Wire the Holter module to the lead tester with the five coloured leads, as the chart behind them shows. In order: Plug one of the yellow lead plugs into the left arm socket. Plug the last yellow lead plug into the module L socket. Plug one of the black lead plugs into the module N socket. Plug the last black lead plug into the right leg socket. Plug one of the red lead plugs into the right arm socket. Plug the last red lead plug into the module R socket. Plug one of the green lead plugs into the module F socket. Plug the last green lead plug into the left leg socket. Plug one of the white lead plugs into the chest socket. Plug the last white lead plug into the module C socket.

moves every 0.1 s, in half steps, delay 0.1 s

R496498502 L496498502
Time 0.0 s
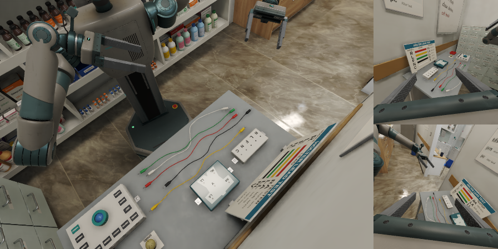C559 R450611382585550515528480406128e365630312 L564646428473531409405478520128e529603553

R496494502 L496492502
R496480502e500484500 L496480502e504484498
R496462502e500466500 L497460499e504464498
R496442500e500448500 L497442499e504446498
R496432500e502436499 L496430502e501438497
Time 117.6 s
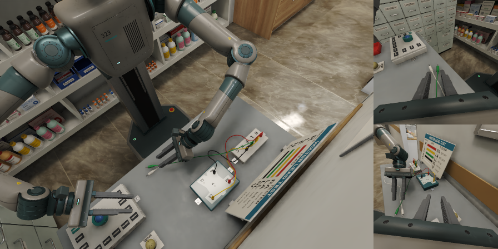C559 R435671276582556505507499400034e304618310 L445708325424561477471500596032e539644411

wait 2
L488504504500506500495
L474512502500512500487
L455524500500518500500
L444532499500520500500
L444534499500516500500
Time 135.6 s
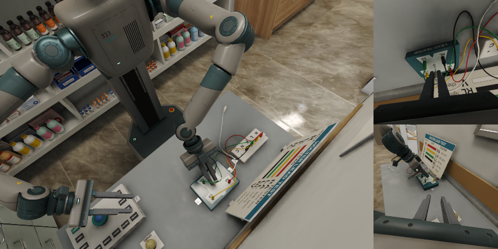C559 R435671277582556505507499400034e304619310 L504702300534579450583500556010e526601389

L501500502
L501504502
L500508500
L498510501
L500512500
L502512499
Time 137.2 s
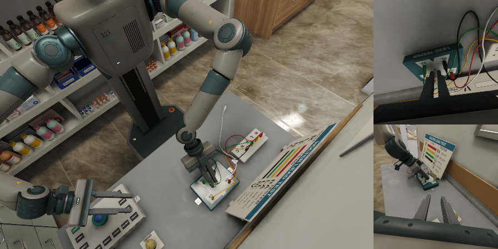C559 R435671277582556505507499400034e304619310 L505708299535579449583499556010e525606388

L501524502
hold
hold
hold
L501508502
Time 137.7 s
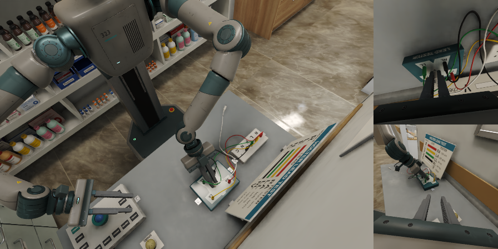C559 R434671277582556505507499400034e304619310 L505709299536578448583499556010e524607388

L501496502e497486499
L501494502
hold
hold
hold
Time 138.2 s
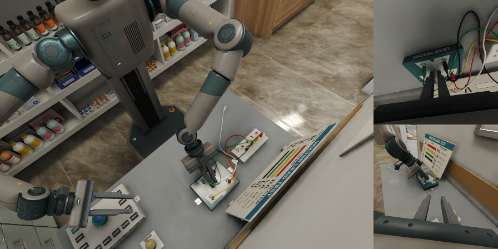C559 R435671276582556505507499400034e304619310 L505709299534580450583499556010e524605388

hold
hold
L499496503
L499498503498500501510
hold
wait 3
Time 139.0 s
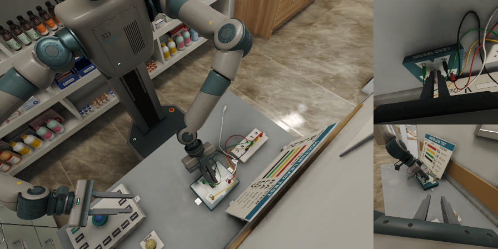C559 R435671277582556505507499400034e303619310 L505709299534580450583500556015e524605388

hold
hold
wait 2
L497490508
L494480514
L485460528
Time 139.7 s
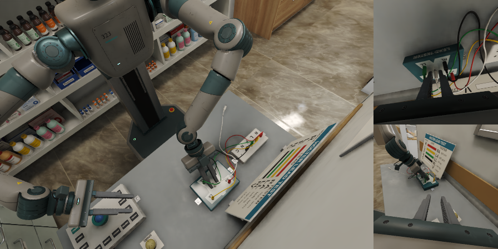C559 R435671277582556505507499400034e303619310 L504708299534579450583500556020e525605388

L478442540
R503498505 L477428552500496504500
R508500512500498500500 L481424559498492510504
R522504529500492500500e519512488 L497432564496480522500
R541510551501486502500e530520480 L515444569494470532506
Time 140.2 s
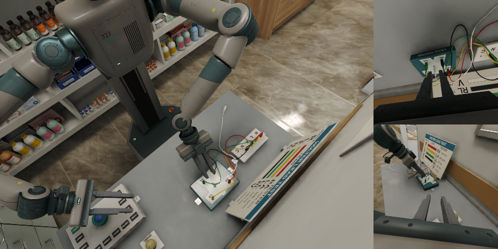C559 R435671277582556506508499400034e304619310 L501696308533580450581503558025e528596391

R565518579499476503500 L534456570493460544500
R586524602499470503500 L544466569490454550503
R599528620498464501500 L551470570490452555500
R604530629498460501500 L551472570489450557500
R605532631498460501500 L551474570489450557500
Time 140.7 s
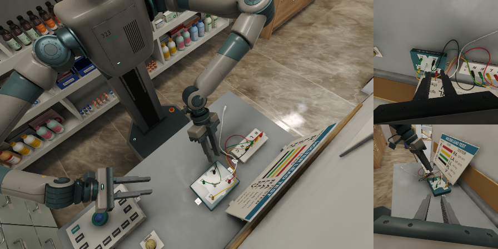C559 R450676295579557521526499403034e313626305 L508688321521585452556530577031e544594408

R605530631498460501500 L553476569489448557500e578528626
R605530631500460500500 L554480571489448557500e568526629
R606530633500460500500e636562467 L557482572489448557503
R606532633499460503500 L558486574489450557500
R605530631498460501500 L560484573489450557500
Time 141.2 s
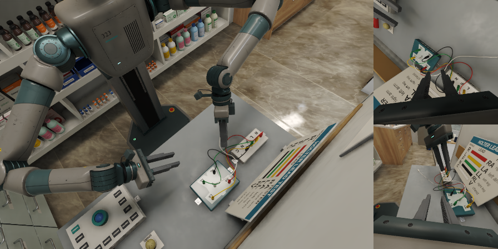C559 R471683321570558542552499415034e336641297 L518684336504586449509550586034e559599434

R602532630498460501500 L560486573489450557500
R602532630498460501500 L560486573489448557500
R601530628498460501500 L559484571489448557500
R603530627498460501500 L559484571489448557500
R601532628499460503500 L559484571489450557500e503526633
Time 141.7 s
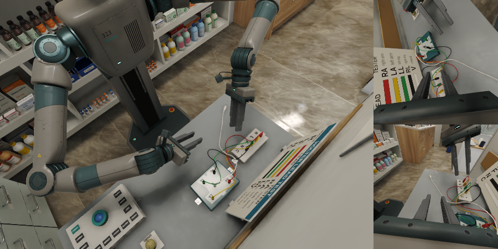C559 R492689347555559560574499433034e367652296 L530681350490580441458550575034e567607464

R601532628498460501500e676528538 L561482572488450556500
R597532625498460501500 L564482573488450556500
R595532620498462501500 L569482577489452553500
R583538610498468501500 L577480584490458547500
R570544597498476501500 L585480596491464540500
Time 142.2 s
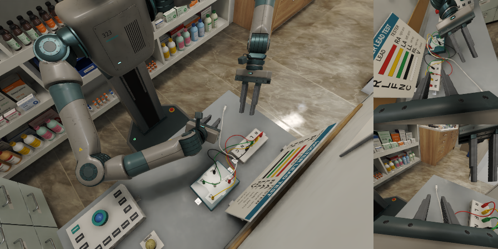C559 R512697373535559572590500456034e402658304 L544678365483569430419531550034e565611492

R550550576497486499500 L592478606492468533500
R531550556499492498500 L598478614495472530500
R518540536 L603478618496476527500
R509530522 L605476617495478525500
R504516512 L599478611494478523500
